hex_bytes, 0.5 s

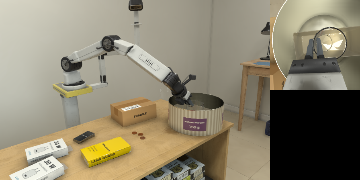R 250 369 960, 55 75 36, 61 -6 -79, 8. Camera 1339, -1 28 96, 100 5 0

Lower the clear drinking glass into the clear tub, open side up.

7D57F9830800800800FFF
